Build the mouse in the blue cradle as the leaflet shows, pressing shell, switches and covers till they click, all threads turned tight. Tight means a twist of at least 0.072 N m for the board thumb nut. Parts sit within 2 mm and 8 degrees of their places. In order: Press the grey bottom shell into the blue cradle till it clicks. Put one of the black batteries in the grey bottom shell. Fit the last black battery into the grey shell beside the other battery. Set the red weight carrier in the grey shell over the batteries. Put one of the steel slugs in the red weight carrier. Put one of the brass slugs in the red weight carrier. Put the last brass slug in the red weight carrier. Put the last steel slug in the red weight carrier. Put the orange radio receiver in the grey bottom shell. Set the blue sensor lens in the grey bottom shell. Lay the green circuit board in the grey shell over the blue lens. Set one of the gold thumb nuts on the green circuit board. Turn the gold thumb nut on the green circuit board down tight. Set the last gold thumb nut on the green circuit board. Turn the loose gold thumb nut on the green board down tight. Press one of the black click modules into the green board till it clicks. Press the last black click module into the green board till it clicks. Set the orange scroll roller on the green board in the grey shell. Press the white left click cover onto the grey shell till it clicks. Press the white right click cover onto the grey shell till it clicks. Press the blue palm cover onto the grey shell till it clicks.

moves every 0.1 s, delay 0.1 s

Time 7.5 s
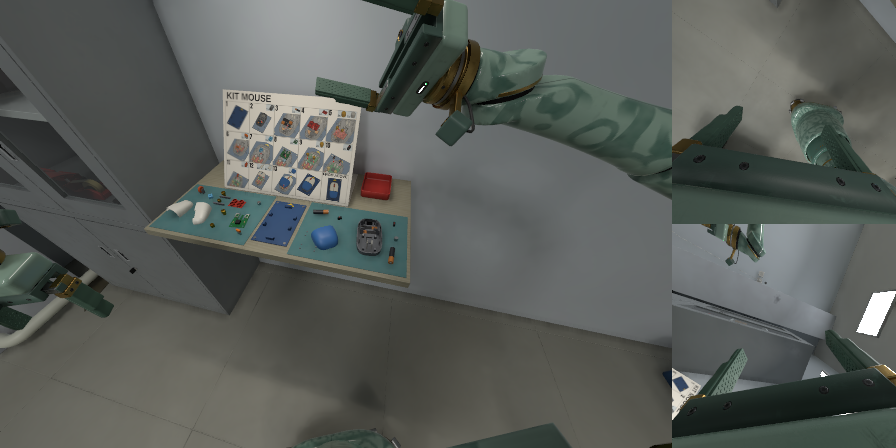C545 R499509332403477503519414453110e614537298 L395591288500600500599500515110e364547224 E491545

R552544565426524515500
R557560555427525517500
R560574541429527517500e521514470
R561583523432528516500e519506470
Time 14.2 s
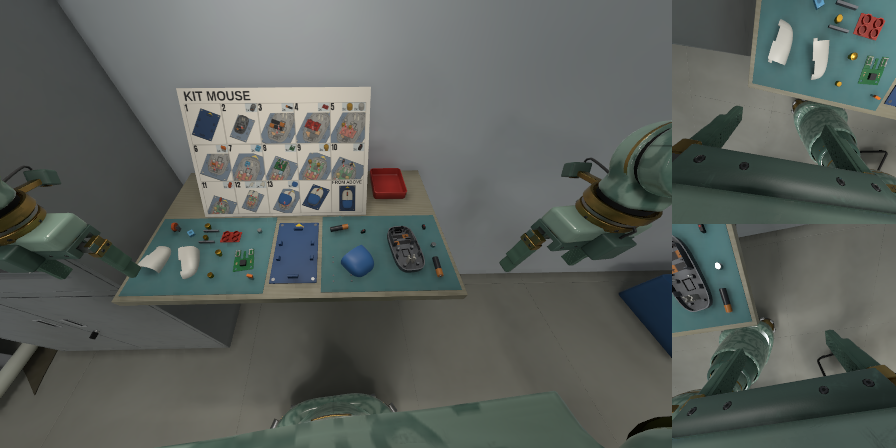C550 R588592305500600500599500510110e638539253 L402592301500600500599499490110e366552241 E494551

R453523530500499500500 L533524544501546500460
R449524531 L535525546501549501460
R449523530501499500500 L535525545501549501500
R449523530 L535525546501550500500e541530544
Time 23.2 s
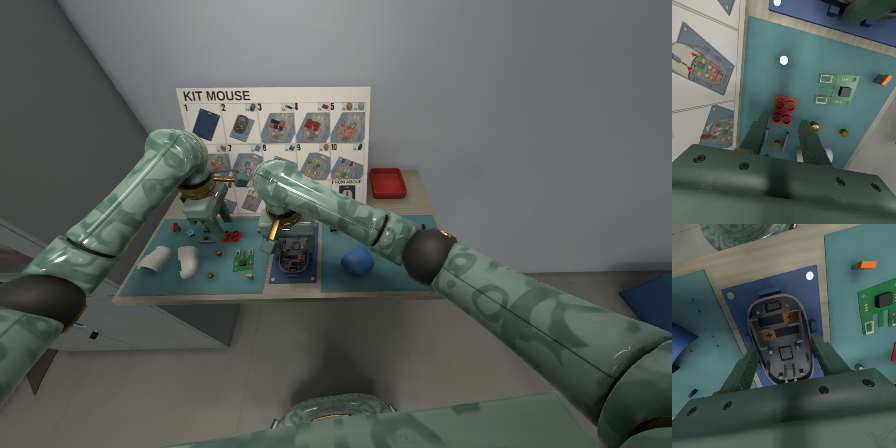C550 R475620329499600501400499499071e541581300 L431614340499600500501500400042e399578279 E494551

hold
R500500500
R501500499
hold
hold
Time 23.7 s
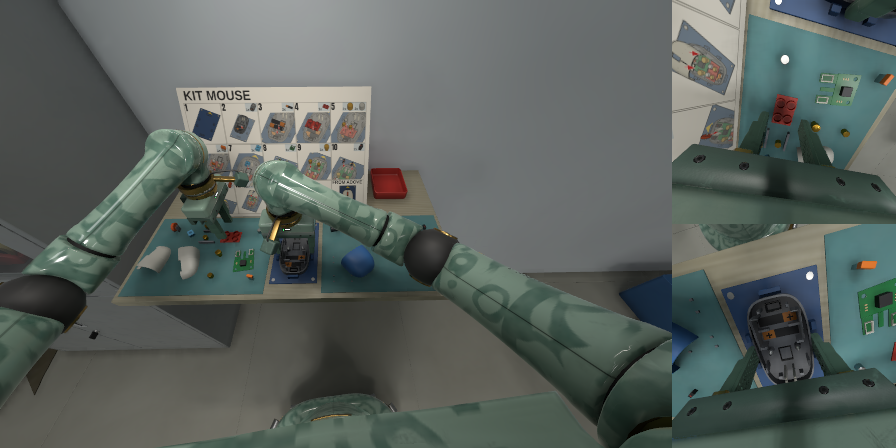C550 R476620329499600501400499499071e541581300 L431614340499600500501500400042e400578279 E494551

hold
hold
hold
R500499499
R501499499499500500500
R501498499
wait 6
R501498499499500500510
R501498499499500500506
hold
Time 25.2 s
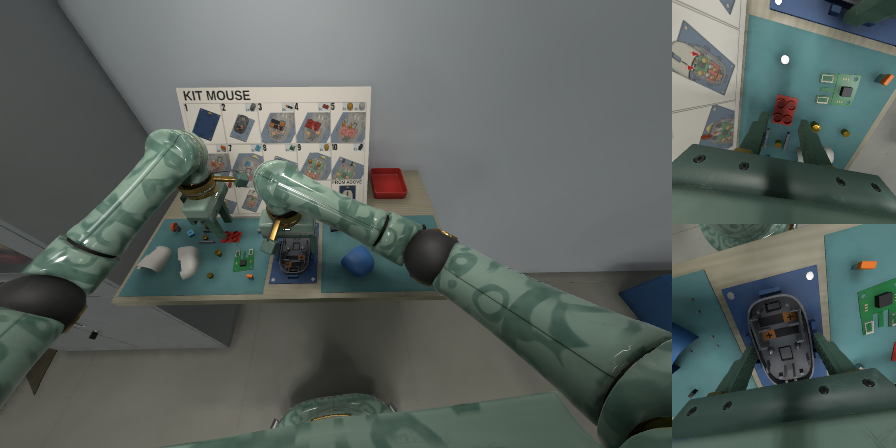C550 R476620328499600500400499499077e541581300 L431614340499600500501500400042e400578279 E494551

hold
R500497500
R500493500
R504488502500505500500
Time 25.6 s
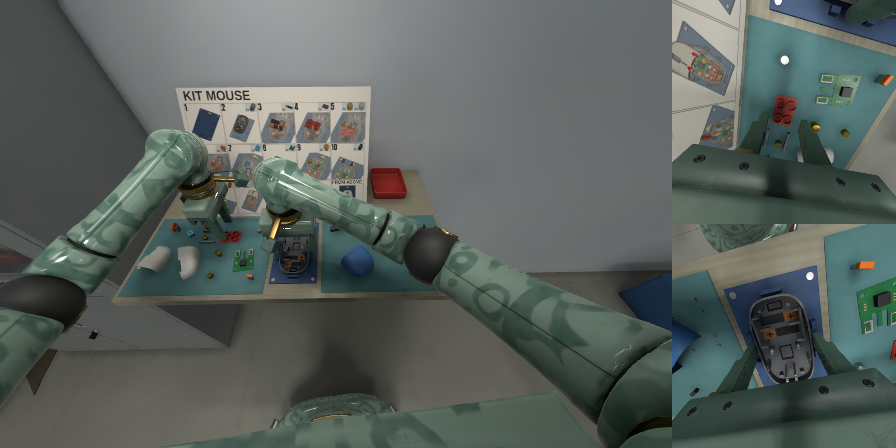C550 R476618329499600500400499499077e541580301 L431614340499600500501500400042e400578279 E494551

R510483505500514500500
R519483512500526500500
R529490518500539500500
R535496523500549500460e529493509
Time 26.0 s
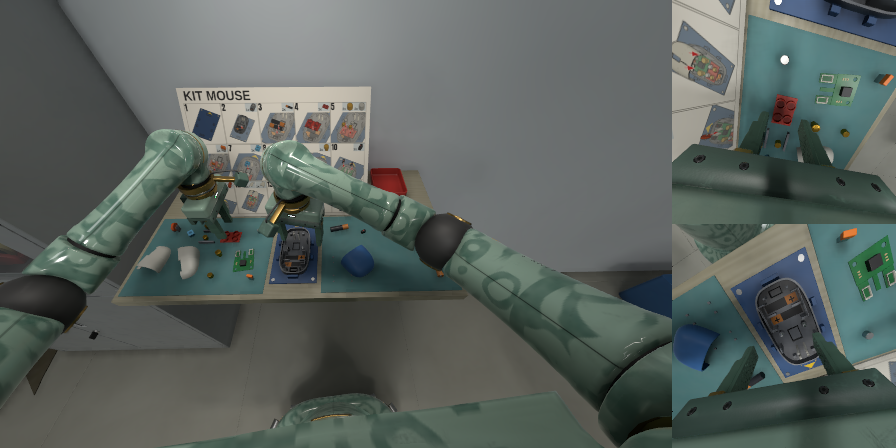C550 R484612334499600500407499537077e549575306 L431614340499600500501500400042e400578279 E494551

R537498524499552500460e529494506
R536499523499551500460
R533500521500546500483
R525500516500535500500
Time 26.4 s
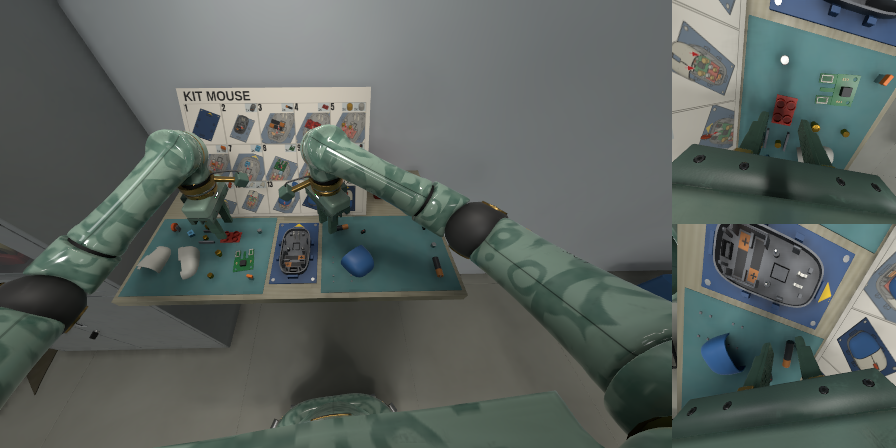C550 R498612343499600500450500587024e558573308 L431614340499600500501500400042e400578279 E494551

R514500509500520500500
R506500503500510500500
R503499501
R501499500
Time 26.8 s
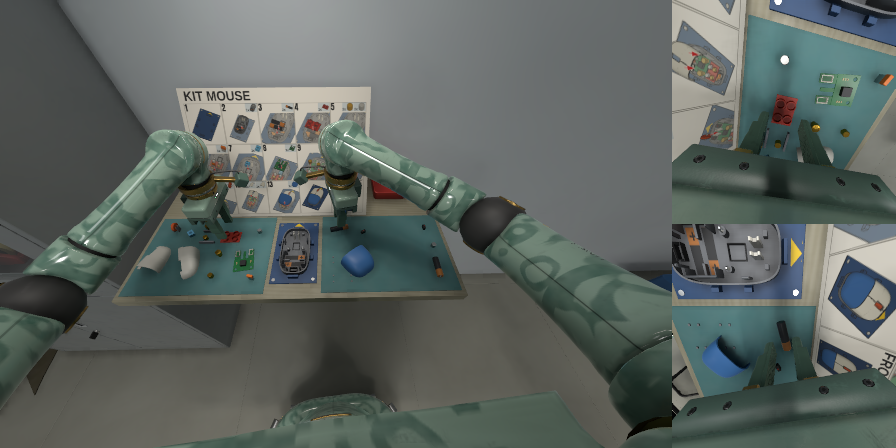C550 R503612347498600500477500597024e565571309 L431614340499600500501500400042e400578279 E494551

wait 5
R500499499
hold
hold
R500503499
R500506499501501499500
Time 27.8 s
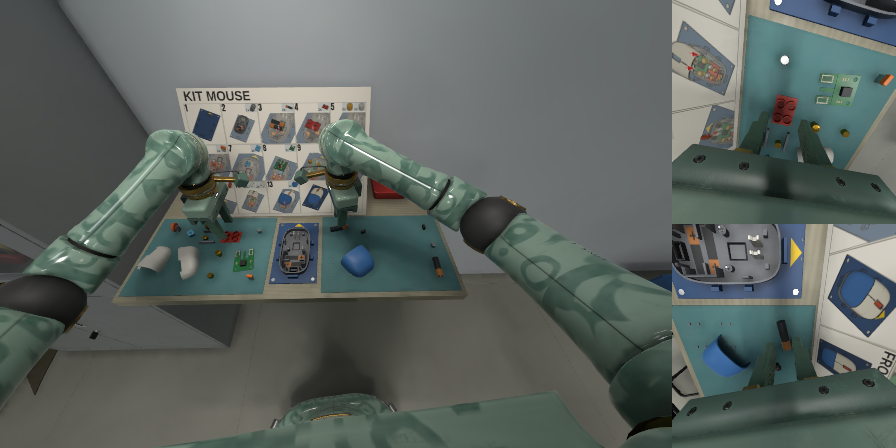C550 R503613347498600500477500597024e564571309 L431614340499600500501500400042e400578279 E494551

R500511499
R500515499
R500515499
R500512500
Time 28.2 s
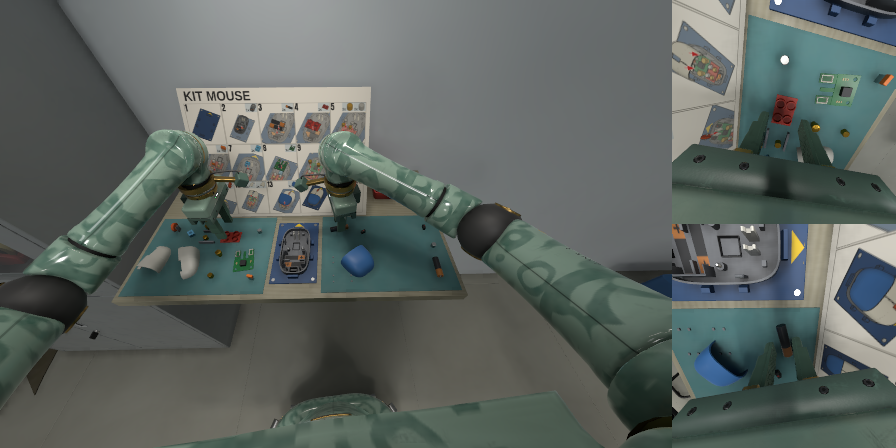C550 R503618346499600500477500597024e564574307 L431614340499600500501500400042e400578279 E494551

R500507500
hold
R500500499
R500500499500500500485
hold
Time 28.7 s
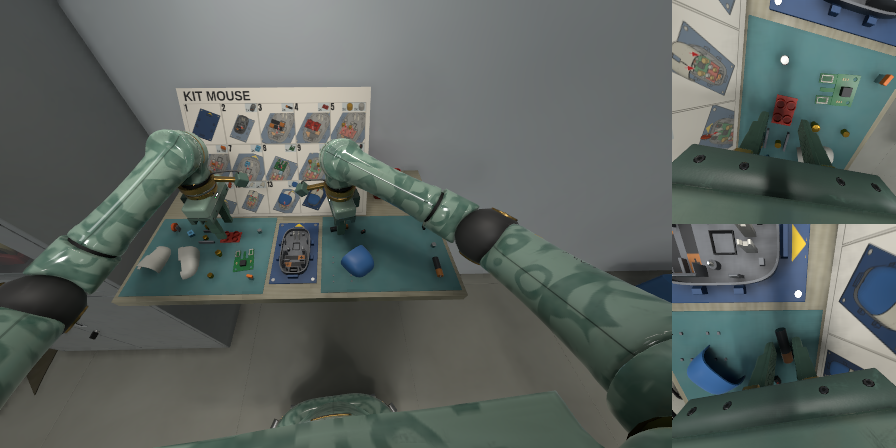C550 R503621346499600500477499597024e563576306 L431614340499600500501500400042e400578279 E494551

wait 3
R500499500500500500490
hold
hold
R500496499e500502499
R497491497500501500500
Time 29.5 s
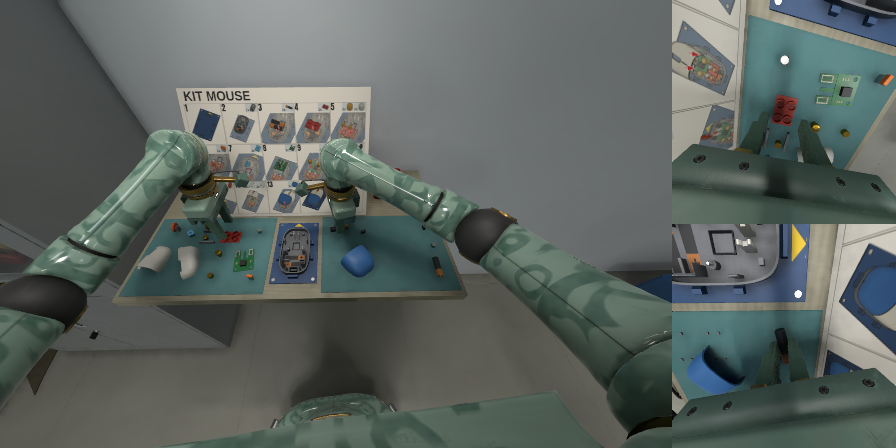C550 R503621346499600500477500597013e563576306 L431614340499600500501500400042e400578279 E494551

R487486488500503500500
R475483478500506500500
R463487469500508500500
R456494463500510500500
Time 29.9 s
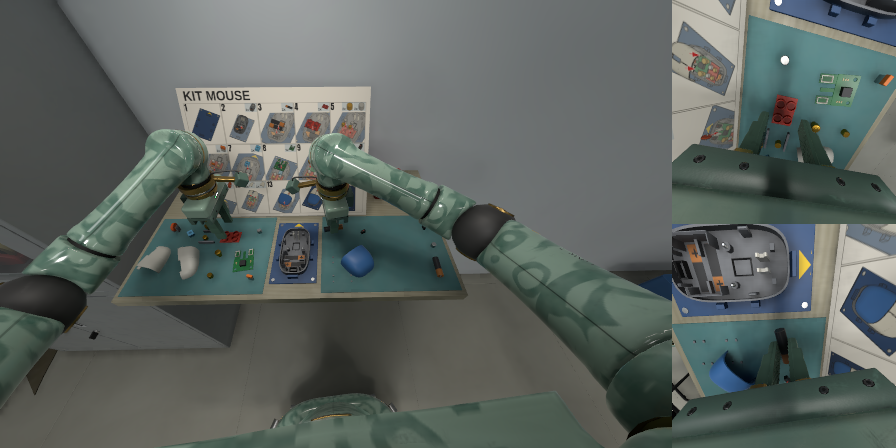C550 R495615340499600501484499599013e558573308 L431614340499600500501500400042e400578279 E494551

R457498463500510500500
R462499467500509500500
R475499478500506500500
R488500489499503501500e490503496
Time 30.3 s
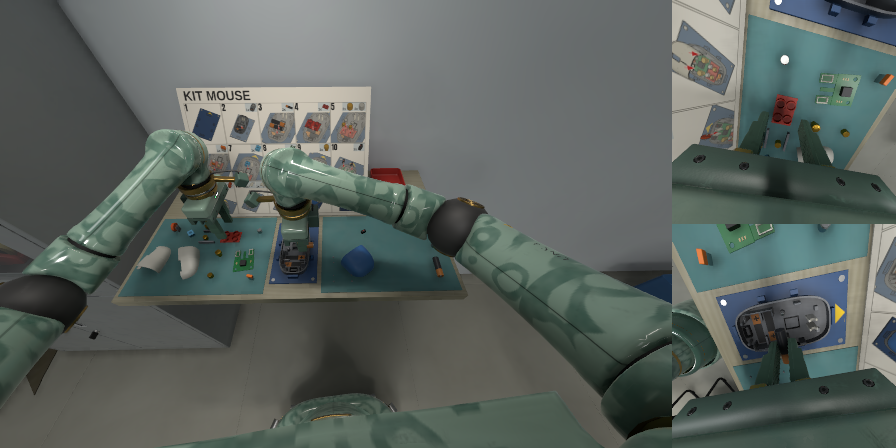C550 R478614325500600501498499600013e547570307 L431614340499600500501500400042e400578279 E494551

R496500496
hold
hold
hold
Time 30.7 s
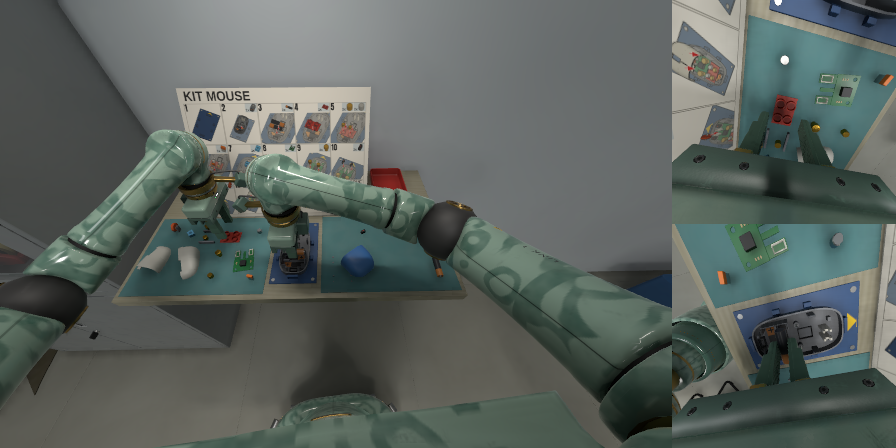C550 R476614324499600500499500600013e546572307 L431614340499600500501500400042e400578279 E494551

hold
R500499500
hold
R499501500
R499504500
R500507500
R500510500
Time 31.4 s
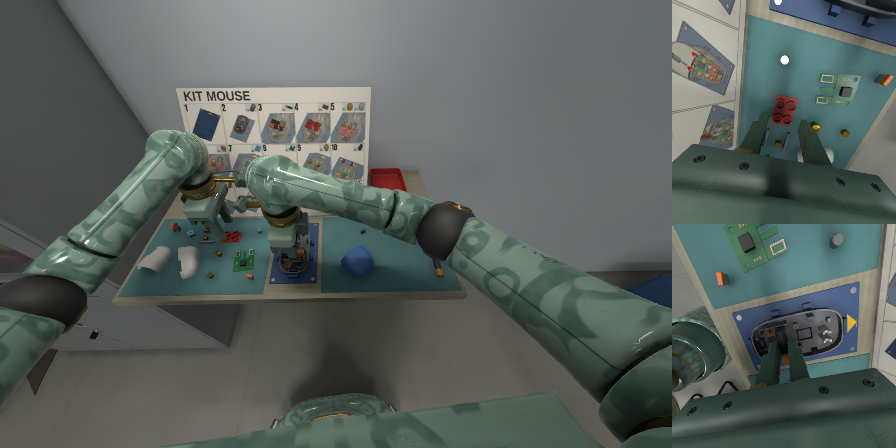C550 R475615324499600500499500600013e545573306 L431614340499600500501500400042e400578279 E494551

R500510499501500501500
R501511499
R501509499
R501507500
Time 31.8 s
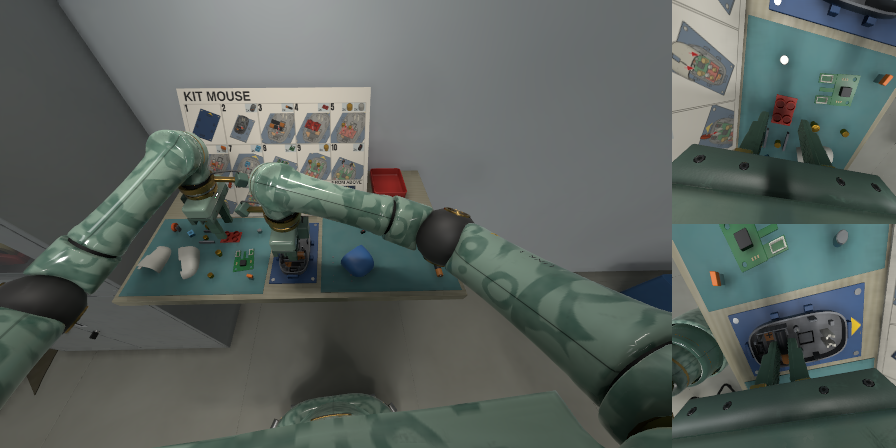C550 R475618324498600501499499600013e546575305 L431614340499600500501500400042e400578279 E494551

hold
hold
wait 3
R501505500
R501506500
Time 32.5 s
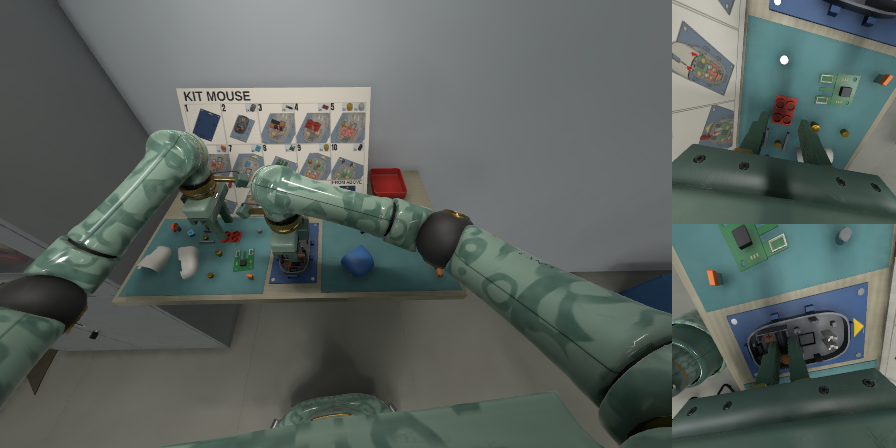C550 R475619324498600501499499600013e546575305 L431614340499600500501500400042e400578279 E494551

R501507500
R501507500
hold
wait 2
L500500500
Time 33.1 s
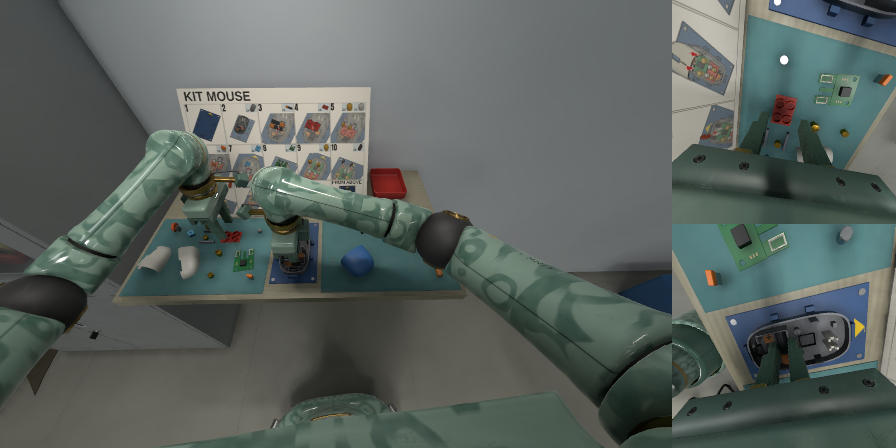C550 R475620324498600501499499600013e546575305 L431614340499600500501500400042e400578279 E494551

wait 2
R501507500499500499510
R501507500499500499505
R500505500500500500500
R500502500
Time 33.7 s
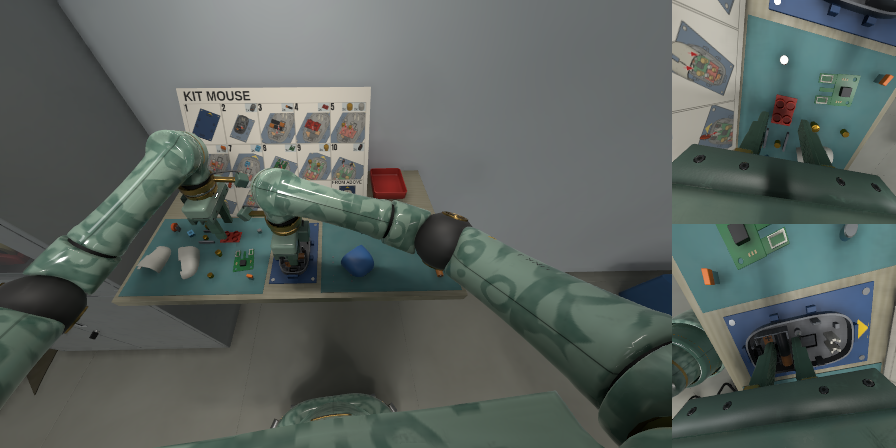C550 R475621324499600500499500600022e545576305 L431614340499600500501500400042e400578279 E494551

hold
hold
hold
hold
R500500500
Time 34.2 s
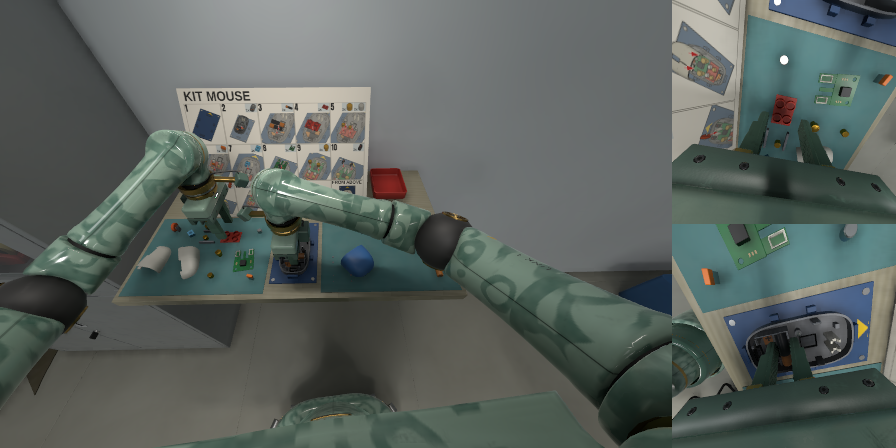C550 R475621324499600500499500600018e545576305 L431614340499600500501500400042e400578279 E494551

R500496500
R502488500500499500500
R504480499500498500500
R516480498500492500500
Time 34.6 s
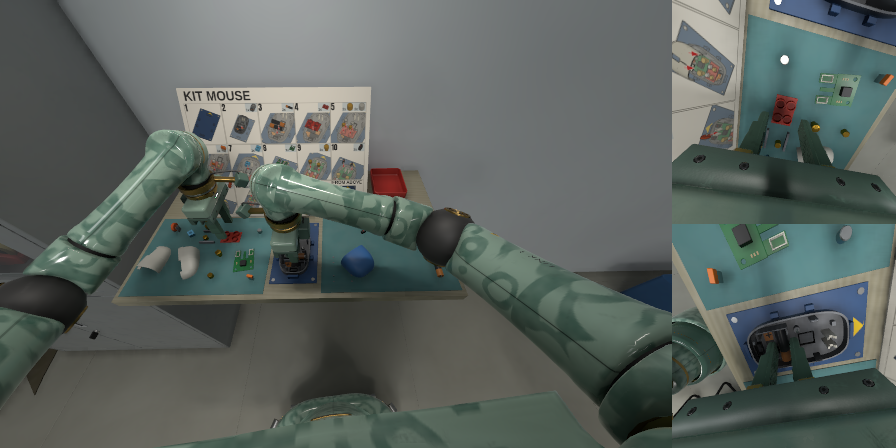C550 R476616324499600500498500600018e546573306 L431614340499600500501500400042e400578279 E494551

R534486497500483500500
R550493496500475500506e548507502
R558498495500470500500e554512496
R562500495500468499500e557511490
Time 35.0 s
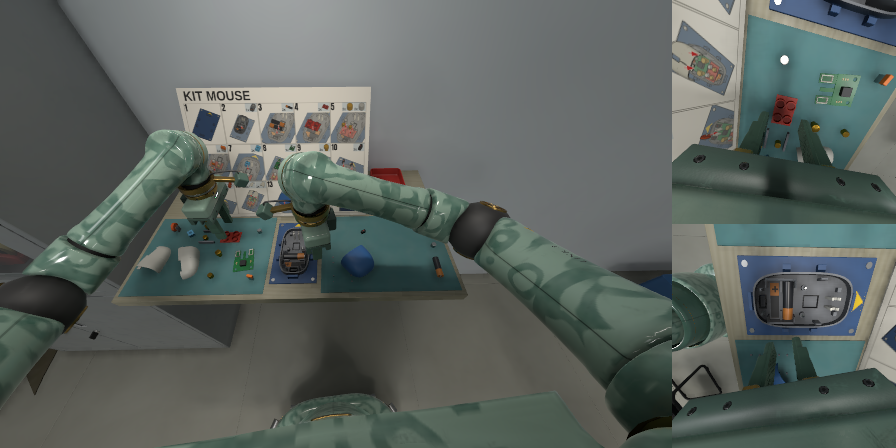C550 R496612322498600501464498593024e566575307 L431614340499600500501500400042e399578279 E494551

R563500495500468499500e557509485
R564500494499467499500e557508480
R564500494499467499500e555507476
R564500495500467499500e554504472
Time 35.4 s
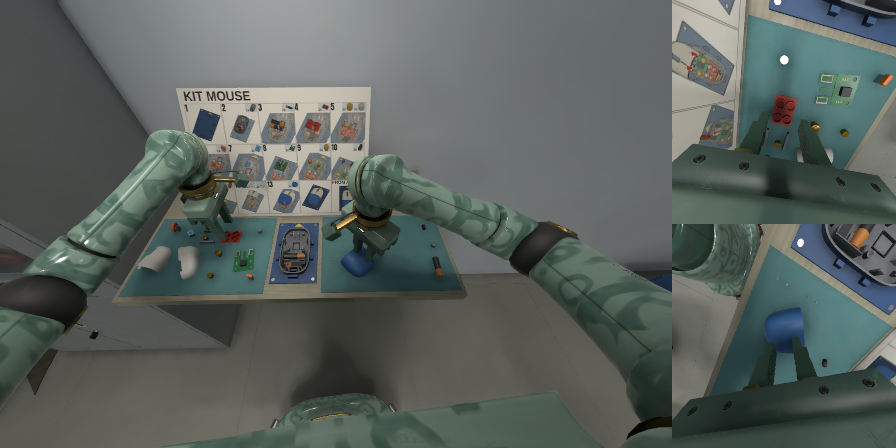C550 R524612320498600501424498565024e591579298 L431614340499600500501500400042e400578279 E494551

R564500495500468499500e553497469
R563500494500468499500
R562500494500468499500
R552500496500474499500
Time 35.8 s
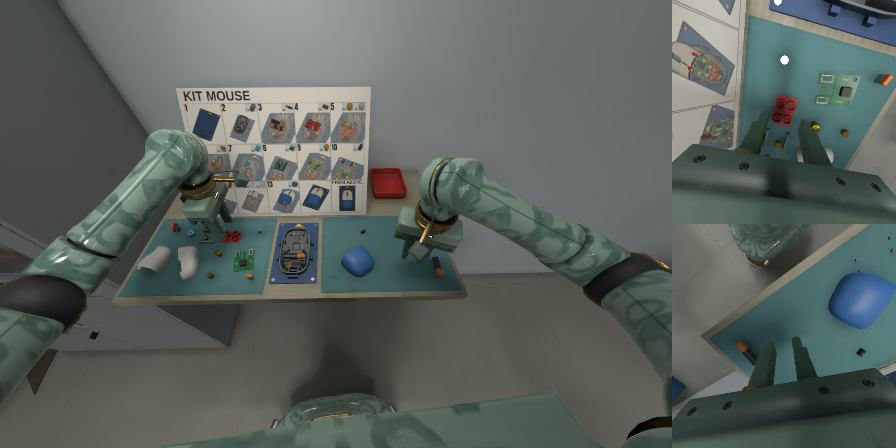C550 R551612318498600502402498522024e612578283 L431614340499600500501500400042e399578279 E494551

R537500497500481499500
R521500498500489499500
R509500499e503502494
hold
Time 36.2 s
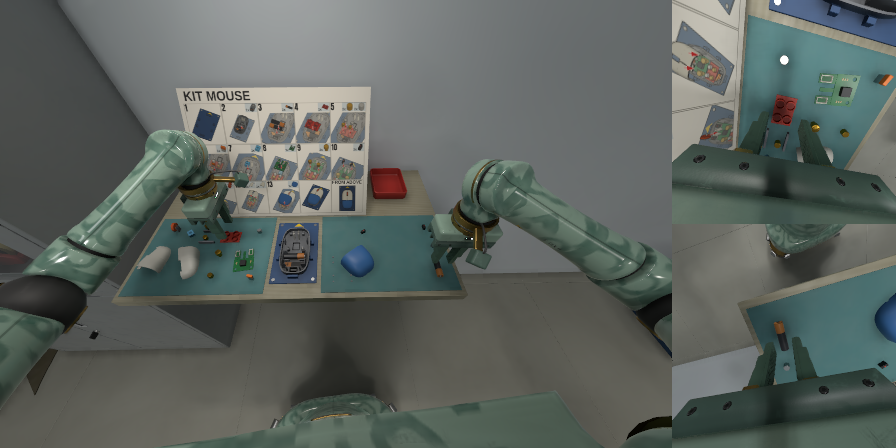C550 R562612317499600502400498503024e618577276 L431614340499600500501500400042e400578279 E494551

hold
R500500500
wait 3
R500503500
R501507499
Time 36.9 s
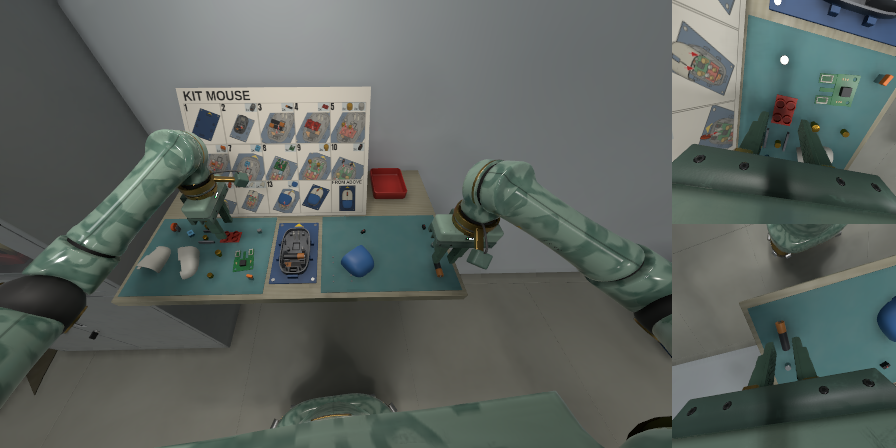C550 R562612317499600502400499503024e618578275 L431614340499600500501500400042e400578279 E494551

R501512499
R501515499499500500500
R500515500
R500512500
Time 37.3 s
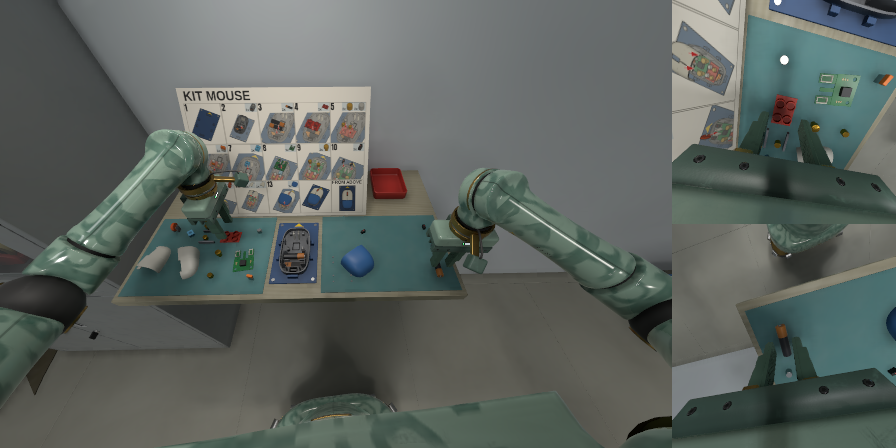C550 R562618317499600501400499504024e617582272 L431614340499600500501500400042e399578279 E494551

R500507499
R500503499
hold
hold
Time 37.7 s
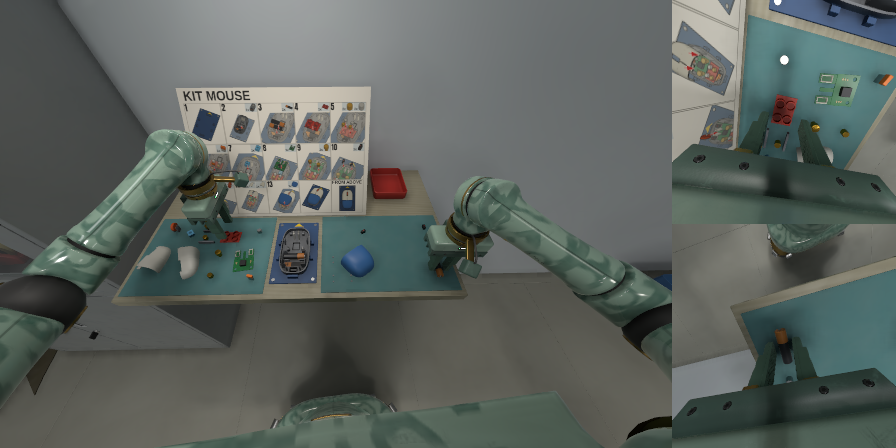C550 R562621317499600501400499504024e616583271 L431614340499600500501500400042e399578279 E494551

R500499500500500500485
hold
hold
hold
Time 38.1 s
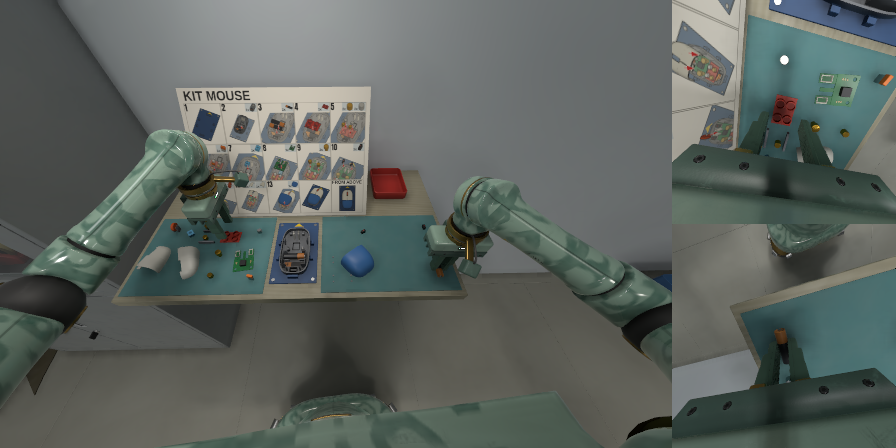C550 R562621317499600501400499504013e616583272 L431614340499600500501500400042e400578279 E494551

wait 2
R499495499501501500490
R496490499501502500500
R483484500501509500500
R467480501502517500500
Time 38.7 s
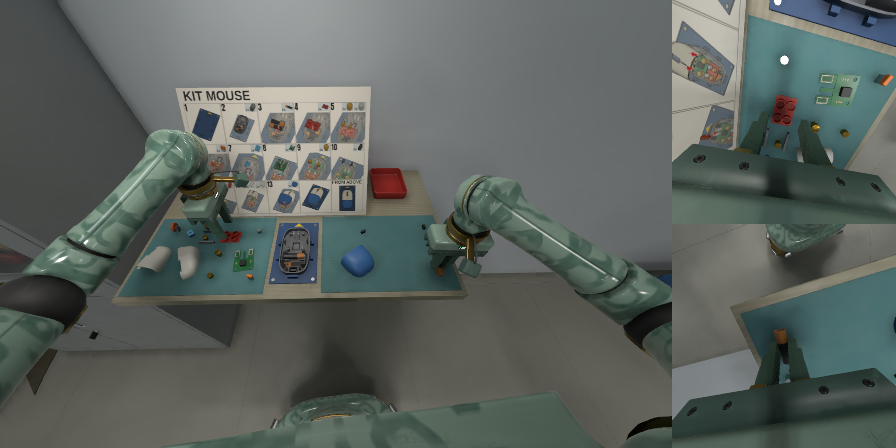C550 R560618317499600502400499507013e616581275 L431614340499600500501500400042e399578279 E494551

R452483501504524501500e474495535
R442490501505530502500e463499538
R438496501505532502500e456500538
R437499501506533503500e452499535
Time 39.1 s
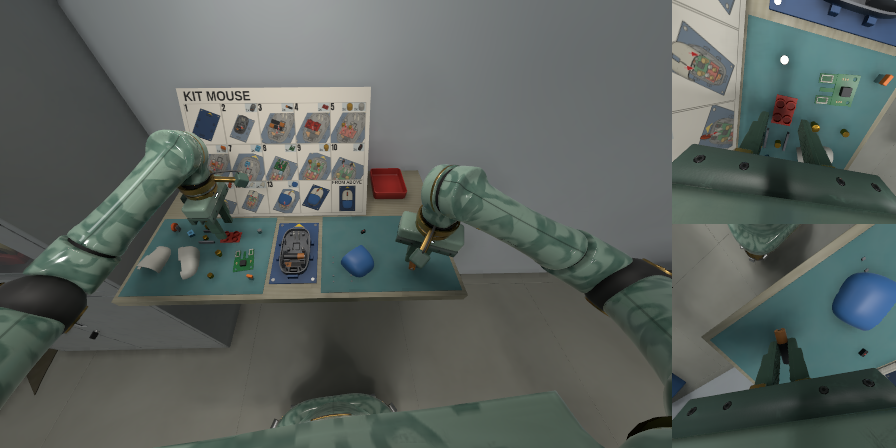C550 R538612318499600508410496544013e601579292 L431614340499600500501500400042e400578279 E494551

R436500501506533504500e448498530
R435500501506533505500e445497526
R435499501506533506500e443496521
R437500501506532507500e442496515
